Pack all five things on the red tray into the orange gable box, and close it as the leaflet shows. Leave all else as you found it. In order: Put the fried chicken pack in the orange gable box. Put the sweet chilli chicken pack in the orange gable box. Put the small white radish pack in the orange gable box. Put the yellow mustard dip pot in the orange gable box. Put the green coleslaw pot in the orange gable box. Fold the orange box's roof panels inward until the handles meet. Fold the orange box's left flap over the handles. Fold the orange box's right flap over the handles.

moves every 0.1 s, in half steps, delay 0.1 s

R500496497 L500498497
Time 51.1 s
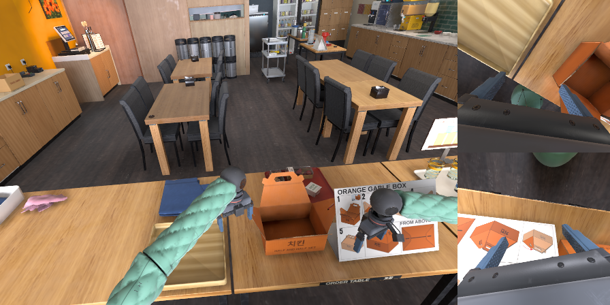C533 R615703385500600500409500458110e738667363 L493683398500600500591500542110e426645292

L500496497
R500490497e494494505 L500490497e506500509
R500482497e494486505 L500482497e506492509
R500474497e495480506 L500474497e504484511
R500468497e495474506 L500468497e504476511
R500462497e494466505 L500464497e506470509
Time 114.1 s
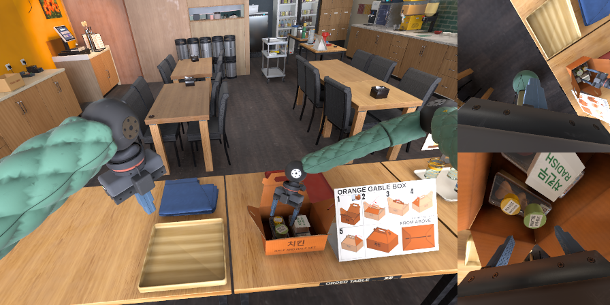C533 R541699417473590465575497434082e669595424 L450600339504600508569491572000e413555213

R512420571510532483500 L591570508509516494500
R515424571510530483500 L588572508509514494500
R518426573510532483500 L587574510509516494500e499548544
R520430577510532483500 L583574512508516496500e501546548
R524436578509530484500 L582574513508514496500e504548552
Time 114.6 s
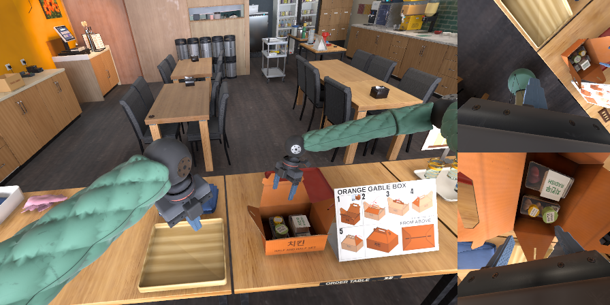C533 R544680436479596480552494415082e674590422 L473619342510598514578483560000e412565220

R530444584509530484500 L583578516509514494500
R537460585510532483500 L580578517509516494500
R548492580510532483500 L579580518509516494500
R556524566510530483500 L576578519508514496500
R556556542510530483500e491506506 L578582523509514494500e515562561
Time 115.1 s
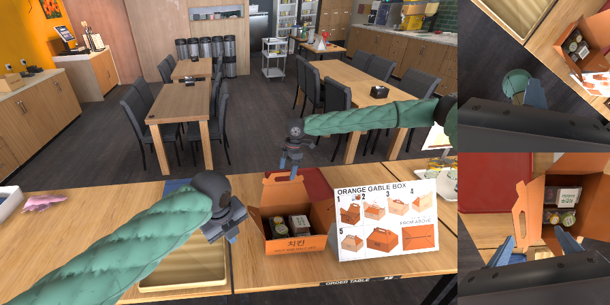C533 R554672458490599493526496404082e676588421 L494640348517597519584476548000e413579232

R546570515509528484500e483506510 L577578524509516494500
R532558501507522488500 L577578524509516494500
R521540495506514492500 L575578526508516496500
R509518494504508495500 L576580529508514496500
L575578530511514496500
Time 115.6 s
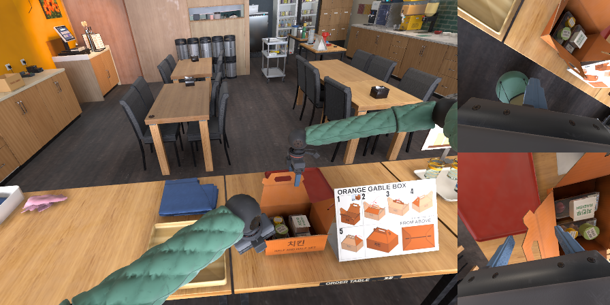C533 R563687462500600500507500400082e676589421 L513661355523595523589470534000e417594246

R501496496 L575576533511514496500e536568562
L574574535508514496500e540562564
L577572540508516496500e544566565
L578572543509516494500e548568563
L575564546511514496500
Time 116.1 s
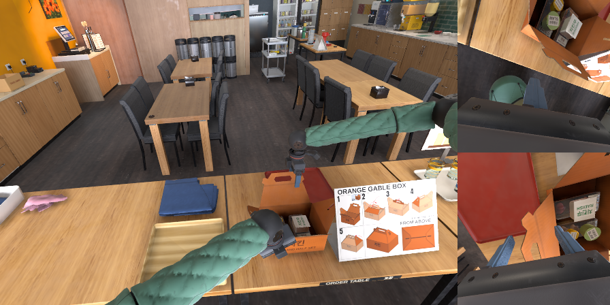C533 R563687462500600500506500400082e676589421 L532681365530592526591464520000e426611261

L573560546510514497500
L555542536507510498500
L537526525505506496500
L516510509
hold
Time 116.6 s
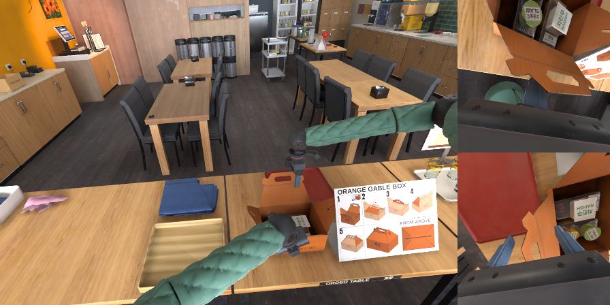C533 R563687462500600500506500400082e676589421 L547694375536589528591460509000e436623273

L501496496
hold
hold
hold
R501498498 L501496496
R504496498 L499494494
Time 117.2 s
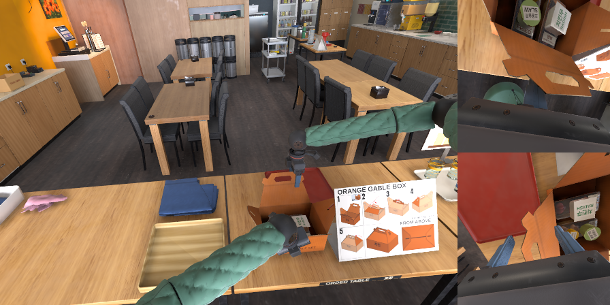C533 R563687462500600500506500400082e676589421 L547694375536589529591460509000e437624274

R502496497
hold
hold
hold
R501496498500500500528 L500490513
L499480532e516486529
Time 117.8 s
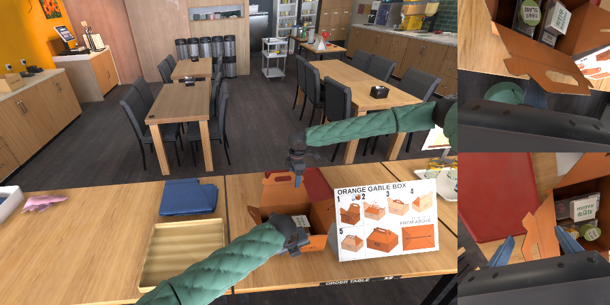C533 R563687462500600500506500400082e676589421 L547693375536589529591460509000e437624273

L496468559
R501496496 L492464581
R501496486 L487474598
R501494478 L481492603
R501490471 L475510601e550508554
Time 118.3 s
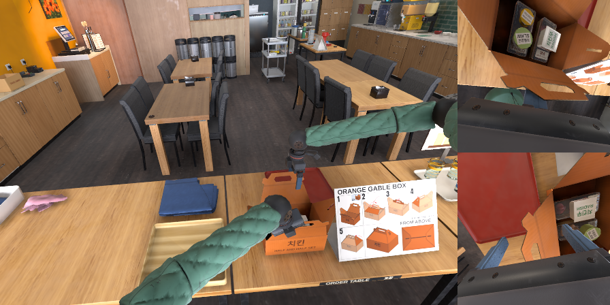C533 R563687461500600500506500400110e676589421 L545688392536589528591460509000e442620283

R501482461 L473522594502500501500
R503468445 L476526569
R503458432 L485522541502500501500
R504456428 L493512520
R503466432
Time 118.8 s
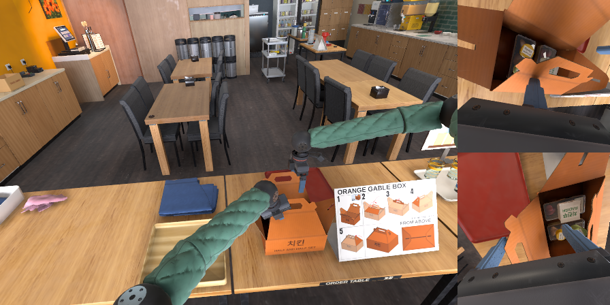C533 R564682451500600500506500400110e681588418 L539693413536589528591460509000e451622292

R503490442
R502516450
R504542458
R503552462
R504550448
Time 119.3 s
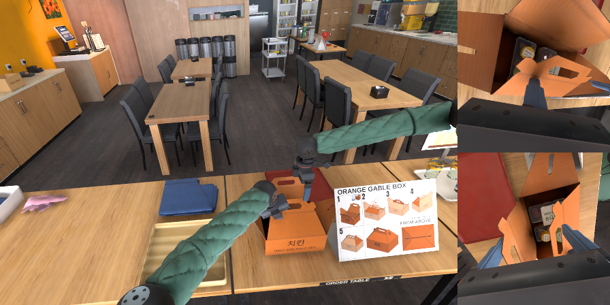C533 R564682437500600500506500400110e683588417 L539694414536589528591460509000e452623293

R504542434 L499496494
R504526438 L496488485
R504518451 L492482474
R501508471 L479470455
L469464437e459482462
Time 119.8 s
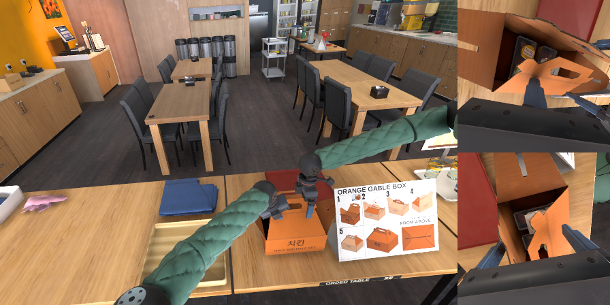C533 R565692424500600500506500400110e682589418 L538692412536589529591461509000e450622291

L454470431e451482451
L446482438e457490451
L451492451
L469494467
L486498482
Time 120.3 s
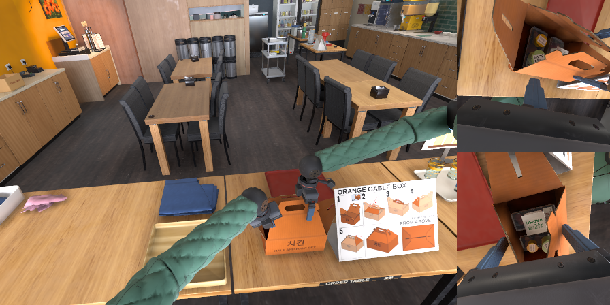C533 R565693423500600500506500400110e682589418 L527687397536589529591461509000e437618278

hold
hold
hold
hold
R500502497500500500490 L487500498
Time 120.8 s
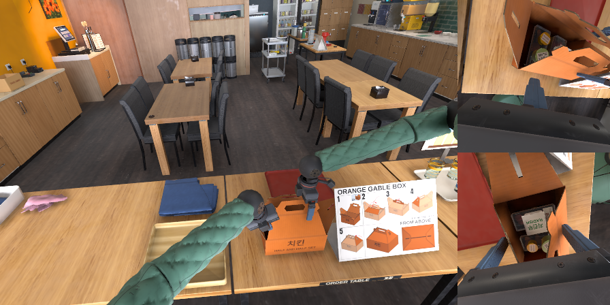C533 R565693423500600500506500400110e682589418 L525687395536589528591461509000e436618275

R500506497500500500490 L469502502
R498510496500500500490 L444508506
R498512496 L424514511e496510489
R500512497500500500490 L413518520e499510494
R500512497500500500460 L416518533e508514506
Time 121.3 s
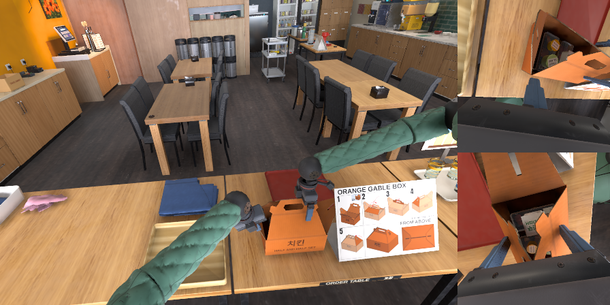C533 R565695423500600500506500400092e681590418 L512690397536589528591460509000e434619272

R501512496500500500490 L442518554e528520533
R501512496500500500490 L475516571e546518559
R502508497500500500490 L497510565e548516560
R501506498500500500460 L506504542
R502504497500498500490 L504500518
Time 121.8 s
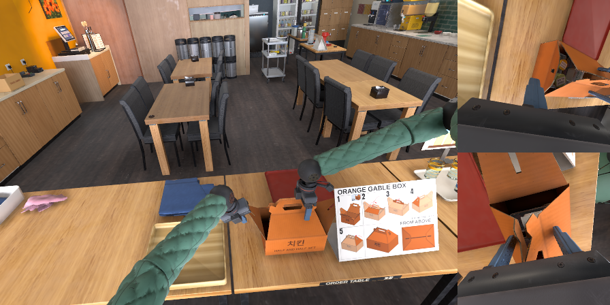C533 R565698423500600500506500400066e681590418 L502694412536589528591460509000e439621278

R501498496500498500460 L500496503
R499496494500500500460
R501498496500500500460
R501500498500500500461
R501500498
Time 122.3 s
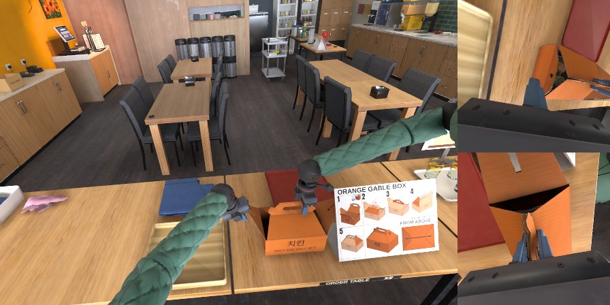C533 R565698423500600500506500400014e680591419 L502695413536589529591460509000e441622280

hold
hold
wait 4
L501496496
hold
hold
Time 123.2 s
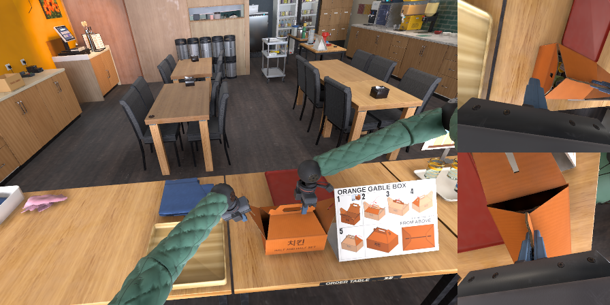C533 R565699423500600500506500400003e680591419 L503695413536589528591461509000e441622280

hold
L514488498
L531478498
L556462502
L572458504
L586464504e534488545
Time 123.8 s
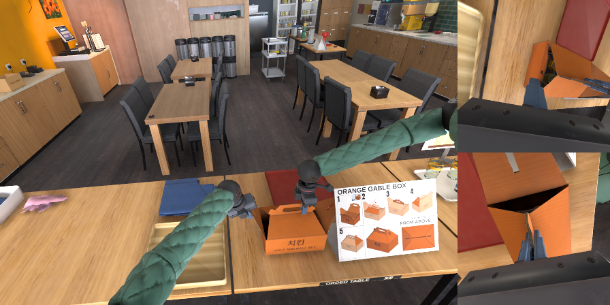C533 R565699423500600500506500400003e680591419 L510690414536589529591461509000e441620282

L583482502e537494545
L573494499
L554504498
L538508499
L528508499
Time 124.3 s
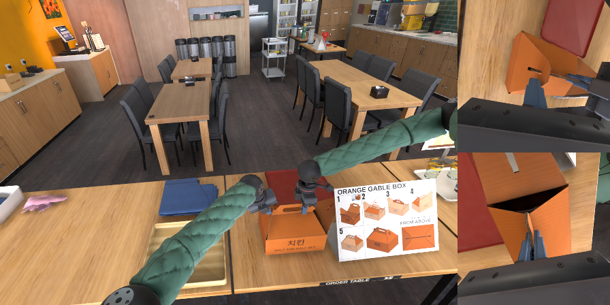C533 R565699423500600500506500400003e680591419 L528688415535589528592461509000e447618289

L524508498
L521506498
hold
hold
hold
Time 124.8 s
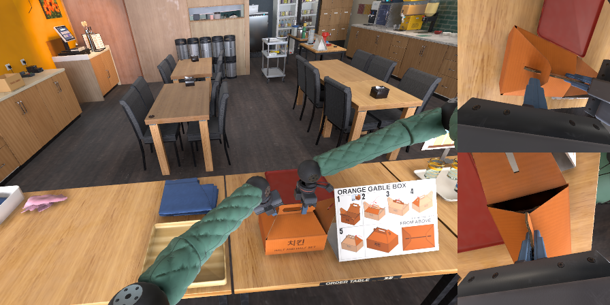C533 R565699423500600500506500400003e680591419 L533690415535589528592461509000e450620292

hold
R501494496500500500520
hold
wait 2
R501496498
R506484499
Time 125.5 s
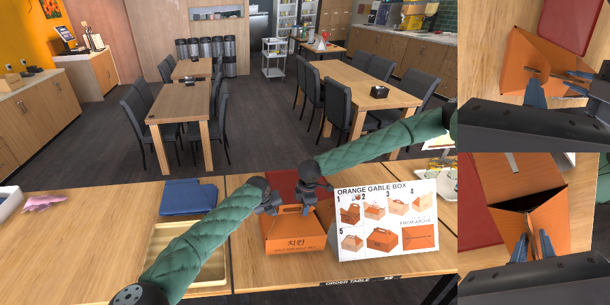C533 R565698423500600500506500400023e680590419 L533690416536589528591461509000e450620292

R516466499
R536442499 L502496497
R553428502
R560430510493500500500
R556444514481500499500
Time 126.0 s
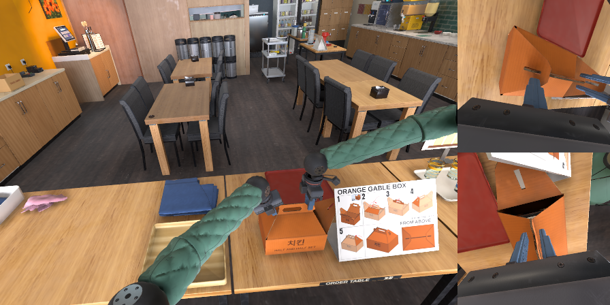C533 R571688424500600500506500400023e689587413 L533690416536589528591461509000e450620292

R549462524471500499500e524498481
R540476530467500498500e506504492
R539482531462500497500e494506501
R542484531462502497500e491502506
R559488538462502497500e493502502
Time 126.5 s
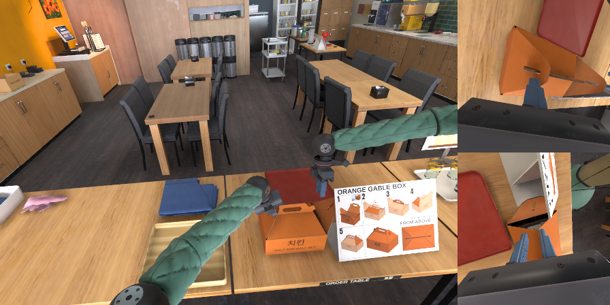C533 R583679430501597476506476403023e697585408 L533690416536589528591461509000e450620292

R574494545464500498500e493502502
R582502543464500498500e490504507
R575514533467500498500
R551532508480500497500
R529548481
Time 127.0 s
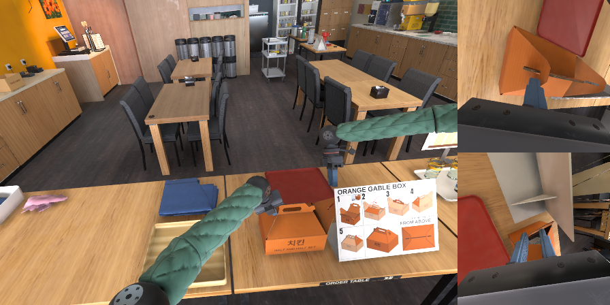C533 R601680441503584446505446416023e699585406 L533690416536589529592461509000e450620292

R511554461498498499500
R505552456 L501498496500500500500
R503546462 L501496496
R500532473
R487510483
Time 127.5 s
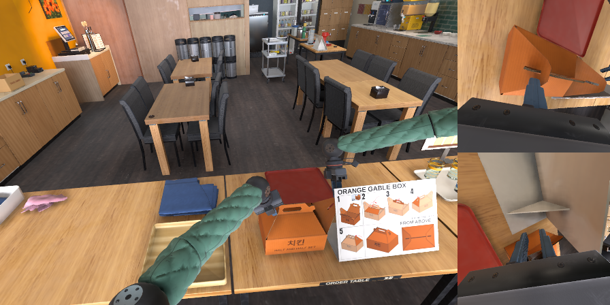C533 R605693434504582442505442419023e698585407 L533690415536589528591460509000e450620291

R470490490502500501500
R447474491506500502500
R433466490512500501500
R434468486522500501500
R444474481532502501500
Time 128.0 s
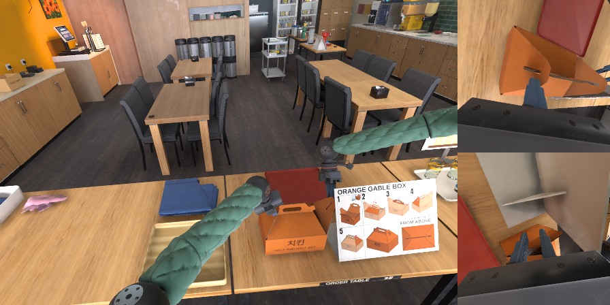C533 R596692432503584446505446416023e694586410 L533690415536589528591461509000e450620291

R457480478536502502500
R465484479538500503500 L502496497
R471490481538500503500
R473494483536500502500
R475496484533500502500
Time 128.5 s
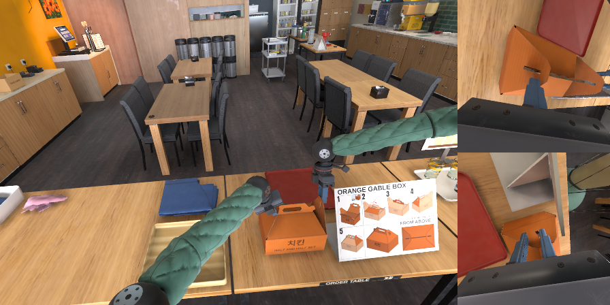C533 R584688427502596474505474404023e696585409 L533690415536589528591461509000e450620292

R476496485532500501500
R475498487526500502500
R472502487519500501500
R473504490512500501500
R478506493504500501500
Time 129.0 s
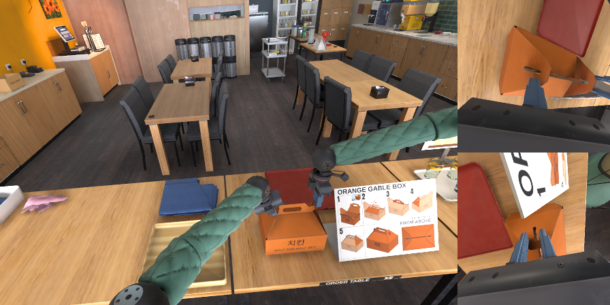C533 R577688424500600498506498400023e694586410 L533690415536589528591460509000e450620292

R479506495
R484506495
R488502496
R497498498 L500494497
R504490498 L495488496
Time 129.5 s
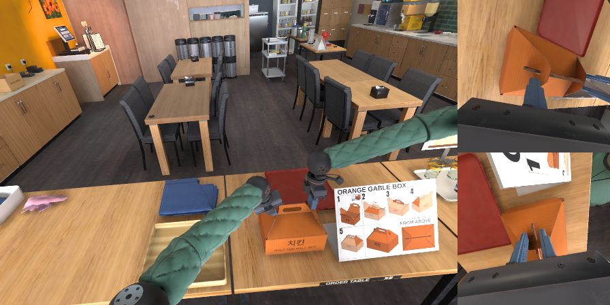C533 R573690424500600500506500400023e690587413 L533690416536589528591461509000e450620292

R511482498 L490480497
R520466497 L481468496
R525458496 L476458495e496480505
R522462497 L479462495
R517472497e512504491 L485470496e504494508
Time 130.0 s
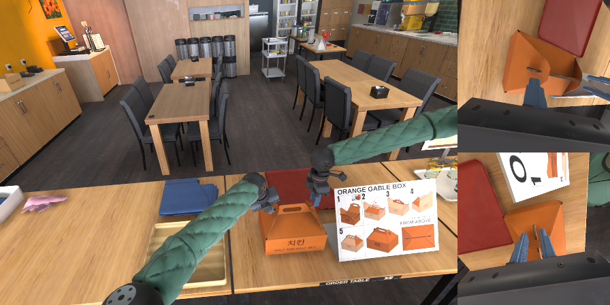C533 R576685424500600500506500400023e694585410 L529685415536589528591461509000e447617290

R508484499 L492486497e507502508
hold
hold
L500496497
R501494496500500500540 L499492494500500500540
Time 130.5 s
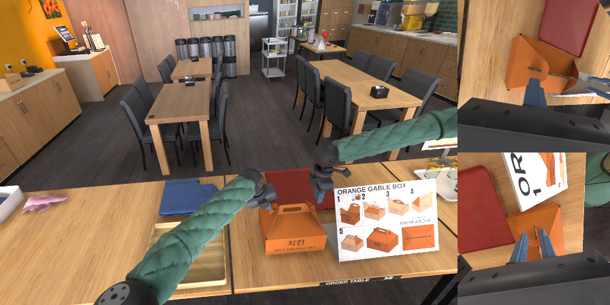C533 R578681424500600500506500400023e697586408 L527681415536589528591461509000e446615290

R506482492500500500540 L496482492500500500540
R511466488500500500540 L490466487500500500540
R521438481500500500534 L480440480500500500540
R529416477 L470418473500500500540
R533406475 L468404469500500500530e474454481
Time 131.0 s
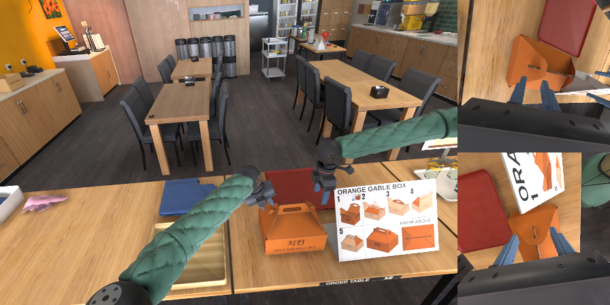C533 R580675422500600500506500400064e701585405 L525675414536589528591460509040e443612287

R532406474e537498467 L467404471e476452482
R525426479 L477426478e486464489
R518452486 L484454485
R508476493 L493476492
hold
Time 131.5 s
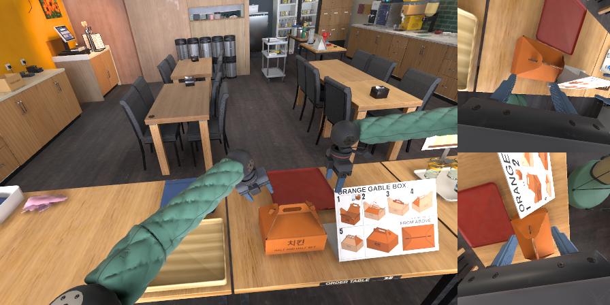C533 R587656417500600500506500400070e711583396 L518656408536589528591460509070e437601282

hold
hold
hold
hold
hold
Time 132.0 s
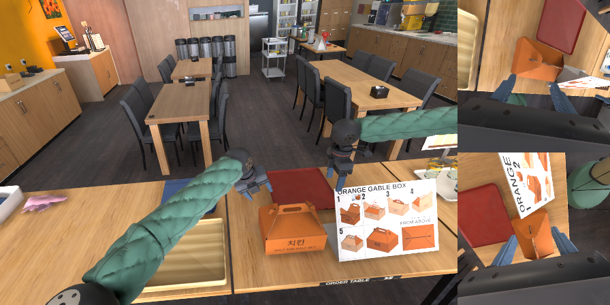C533 R587655417500600500506500400070e711583396 L518655408536589528591460509070e436600281

R501496496 L501496496
R501496496
hold
hold
hold
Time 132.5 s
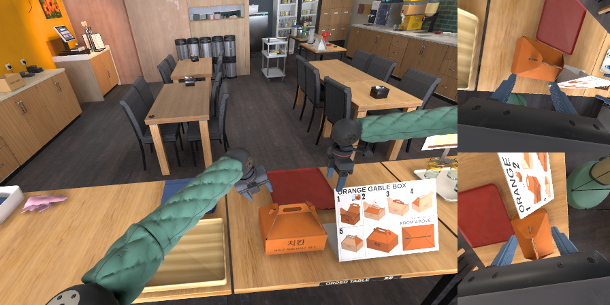C533 R587655417500600500506500400070e711583395 L518655407536589528591460509070e436600281

hold
hold
hold
hold
hold
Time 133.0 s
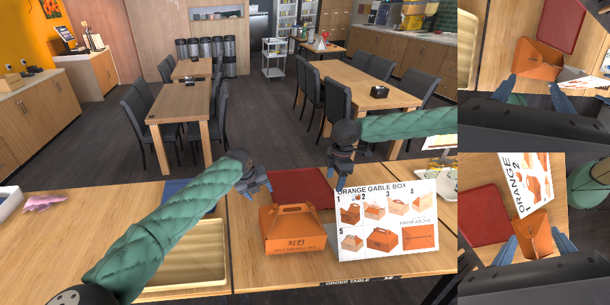C533 R587655417500600500506500400070e711583395 L518655407536589528591460509070e436600281

done
